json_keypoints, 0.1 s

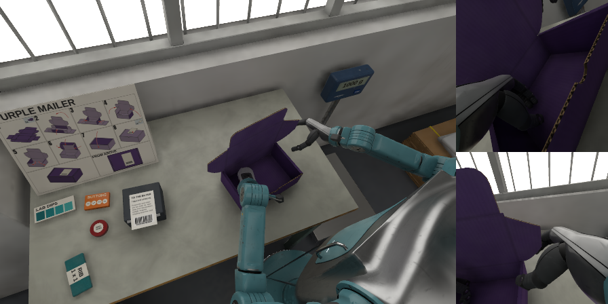R 463 -150 130, 31 68 -67, 91 -42 0, 61, tips 15 9 124, 21 85 125, 4 86 125. L 445 57 18, 3 -1 -100, -89 46 -3, 25, tips 15 -27 124, 21 -66 126, 4 -66 125. Base. Camera 194 362 881, 40 -34 -85, -58 -81 5
{"right": {"points": [425.9, -231.3, 210.3, 426.7, -133.2, 130.1, 500.3, -167.4, 130.1], "thumb": [15.0, 9.4, 124.1], "index": [21.0, 84.9, 125.2], "middle": [4.0, 86.2, 125.5]}, "left": {"points": [442.2, 58.2, 138.1, 425.4, 67.0, 17.5, 465.1, 46.7, 18.8], "thumb": [15.2, -26.9, 124.4], "index": [20.9, -66.4, 125.5], "middle": [4.1, -66.5, 125.3]}, "base": [0.0, 0.0, 0.000]}

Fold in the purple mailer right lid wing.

{"right": {"points": [388.6, -200.8, 209.3, 403.6, -104.1, 129.1, 470.8, -147.6, 129.1], "thumb": [15.0, 9.2, 124.1], "index": [20.9, 84.4, 125.2], "middle": [4.4, 84.4, 125.4]}, "left": {"points": [439.8, 58.1, 124.8, 424.8, 66.0, 4.2, 461.9, 47.1, 5.6], "thumb": [20.0, -30.0, 124.4], "index": [20.8, -66.0, 124.9], "middle": [4.2, -66.7, 125.3]}}
